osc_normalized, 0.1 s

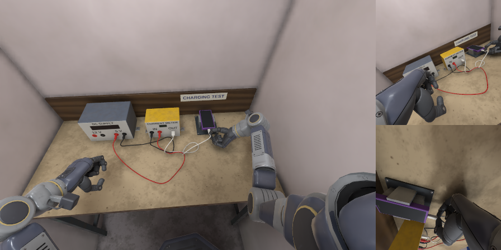R 556 -213 43, 48 87 -14, -18 -6 -98, 0, tips 15 38 107, 19 53 110, 7 45 62, -10 43 56, -22 42 51. L 381 204 158, 16 -34 -93, -96 17 -22, 11, tips 18 -29 106, 18 -65 108, 6 -44 74, -10 -40 66, -21 -39 60. Base. Camera 108 -17 672, 64 -13 -76, -21 -98 0

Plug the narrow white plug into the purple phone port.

[0.000, 0.000, 0.000, 0.000, 0.000, 0.000, 1.00, 0.000, 0.000, 0.000, 0.000, 0.000, 0.000, 0.000, 0.000, 0.000, 0.000, 0.000, 0.000, 0.000, 0.000, 0.000, 0.000, 0.000, 0.000, 0.000, 0.000, 0.000, 0.78, 0.000, 0.000, 0.000, 0.000, 0.000, 0.000, 0.000, 0.000, 0.000, 0.000, 0.000, 0.000, 0.000, 0.000, 0.000, 0.000, 0.000, 0.000]
